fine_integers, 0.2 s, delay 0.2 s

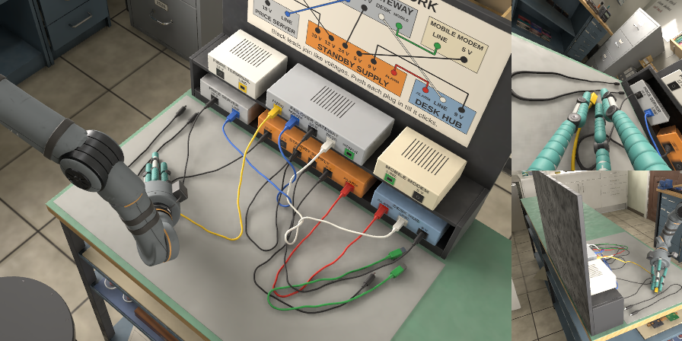R 466 -265 21, 65 69 -33, 23 24 94, 24. Base. Camera -145 -1014 1257, 49 36 -80, 63 -77 4
46592,-26538,2129,8370,21065,14916,2447,0,0,0

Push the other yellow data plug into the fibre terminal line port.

46516,-26485,1695,8376,21228,14740,0,-2,4,0
